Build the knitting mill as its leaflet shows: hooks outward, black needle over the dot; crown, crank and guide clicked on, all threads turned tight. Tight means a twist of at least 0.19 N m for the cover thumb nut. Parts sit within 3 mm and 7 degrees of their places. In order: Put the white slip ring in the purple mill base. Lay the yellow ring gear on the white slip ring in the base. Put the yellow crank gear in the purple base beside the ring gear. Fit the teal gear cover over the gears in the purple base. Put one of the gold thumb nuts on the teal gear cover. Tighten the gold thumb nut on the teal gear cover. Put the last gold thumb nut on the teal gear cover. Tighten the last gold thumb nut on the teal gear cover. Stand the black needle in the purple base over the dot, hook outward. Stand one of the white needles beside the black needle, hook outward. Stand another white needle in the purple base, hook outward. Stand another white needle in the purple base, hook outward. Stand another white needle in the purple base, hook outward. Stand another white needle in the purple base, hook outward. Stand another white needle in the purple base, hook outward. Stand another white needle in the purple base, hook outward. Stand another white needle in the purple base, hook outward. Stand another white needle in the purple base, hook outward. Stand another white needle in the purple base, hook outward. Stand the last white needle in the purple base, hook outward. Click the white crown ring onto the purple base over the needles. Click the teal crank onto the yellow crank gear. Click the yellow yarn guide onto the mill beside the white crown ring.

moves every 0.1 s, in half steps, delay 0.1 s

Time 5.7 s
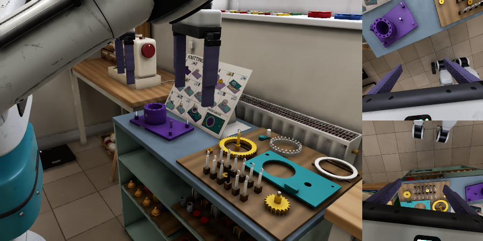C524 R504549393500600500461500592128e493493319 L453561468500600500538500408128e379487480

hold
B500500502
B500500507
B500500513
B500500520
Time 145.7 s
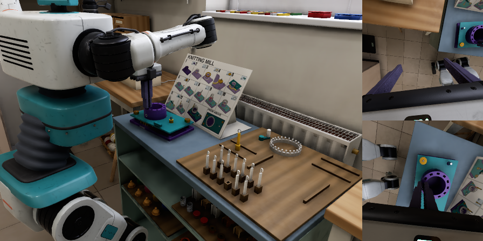C524 R464606519500600500570500571013e514523464 L402561566500600500578500438128e332487540

hold
hold
hold
hold
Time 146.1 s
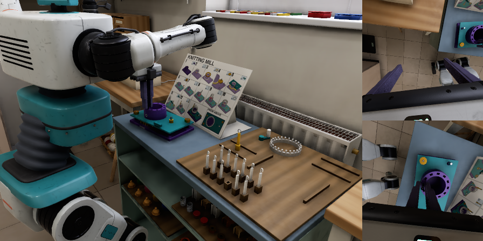C524 R464606519500600500570500571016e514523464 L402561566500600500578500438128e332487540

R500454500
R505416493500496500500
R528440457500480500500
R552484417498464500500
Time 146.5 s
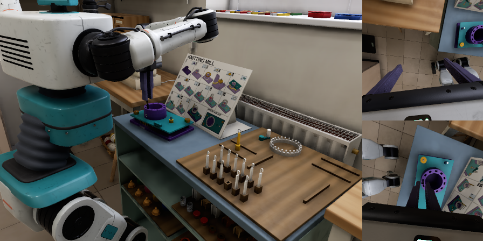C524 R465595518500600501568499574016e514519463 L402561566500600500578500438128e332487540

R563504399498456500500e566498407
R565508397498454500500e561500397
R563512397498454500500e552506393
R565512397498454500500
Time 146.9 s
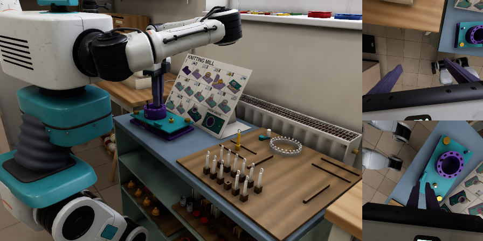C524 R479596496500600501540499592016e527518443 L402561566500600500578500438128e332487540

R565512397498454498500
R565512397498454498500
R562512395498454500500
R562512395498454500500
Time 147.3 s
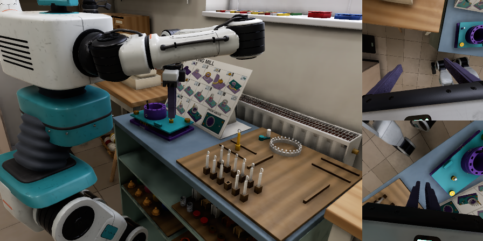C524 R493598473500600501506499600016e535521415 L402561566500600500578500438128e332488540

R564514395498454498500
R565514397498456498500
R563512397496456499500
R563512397498454498500
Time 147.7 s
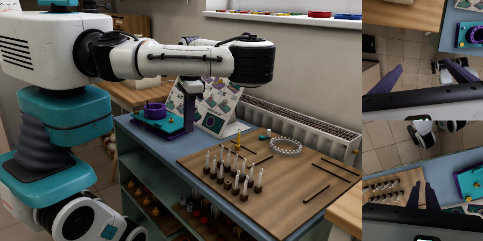C524 R507601451499600501472499596016e531528382 L402561566500600500578500438128e332488540

R563512397498454498500
R558512404498458498500
R535508440498474498500e450522449
R513504480e485510484
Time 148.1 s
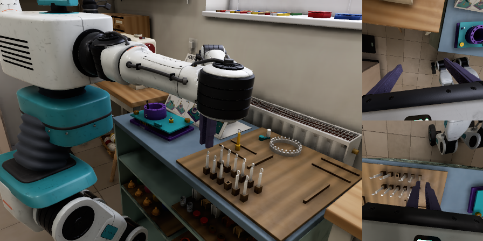C524 R519603430499600501443499582016e515535356 L402560566500600500578500438128e332488540

hold
hold
hold
R500520500
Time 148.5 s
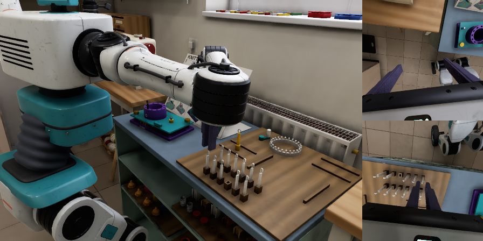C524 R520603429500600500442500581016e513536354 L402561566500600500578500438128e332487540

R500542500
R502548498
R500544498500500500500
R500530500
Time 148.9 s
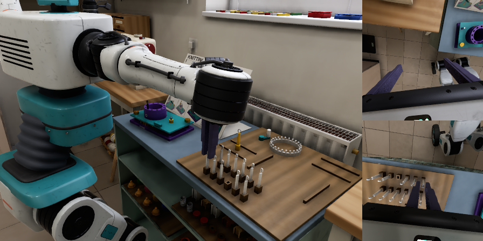C524 R520612429500600500442500581016e513535355 L402561566500600500578500438128e332487540

R500514502
hold
hold
R500500500500500500484
hold
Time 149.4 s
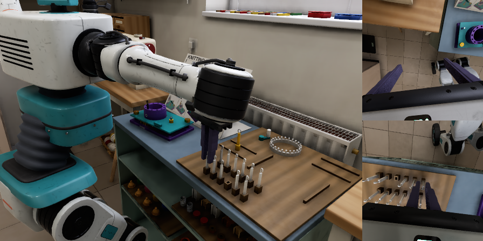C524 R520615429500600500442500581016e514535355 L402561566500600500578500438128e332487540

hold
hold
hold
hold
hold
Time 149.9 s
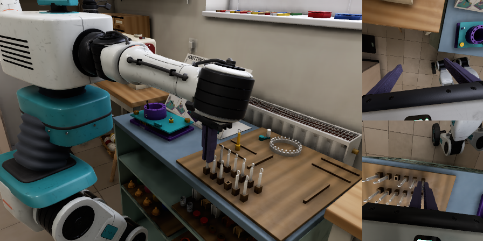C524 R520615429500600500442500581007e514535355 L402561566500600500578500438128e332487540

hold
R500466498
R497436507500502500500
R474446543500512500500
R452472582498524500500
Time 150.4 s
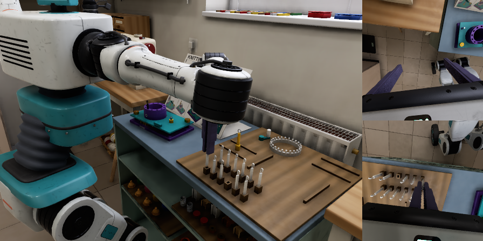C524 R519606431500600501444500583007e513535355 L402560566500600500578500438128e332487540

R443482602498528500500
R439484603500528502500e569462629
R439484601502528502500e554462635
R441482600502530502500e538464636
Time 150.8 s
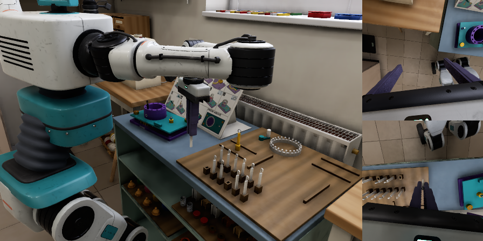C524 R507602452501600499462501593007e530529379 L402561566500600500578500438128e332488540

R439484603502530502500e522468640
R441482602502530500500e509472634
R439482603502528502500e493476633
R439484603502528502500
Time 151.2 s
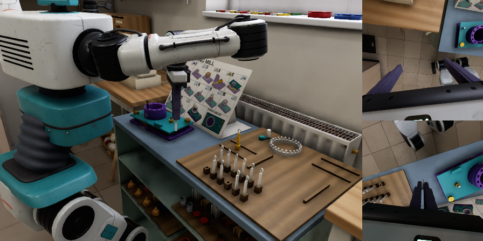C524 R493598475500600499484501599007e536521411 L402561566500600500578500438128e332487540

R441482602502530500500
R443482602502530500500
R443484602504528501500
R443488600504528501500e446486596
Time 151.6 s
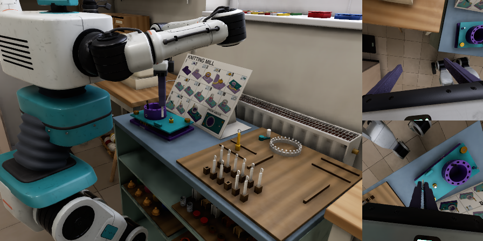C524 R480594498500600499507501600007e529517439 L402561566500600500578500438128e332487540

R448500591502526500500
R458510578502522500500
R477508546
R496502515502504500500
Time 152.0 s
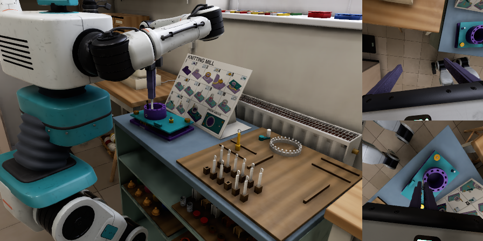C524 R469595516500600499524501597007e518517458 L402561566500600500578500438128e332487540

hold
hold
hold
hold
hold
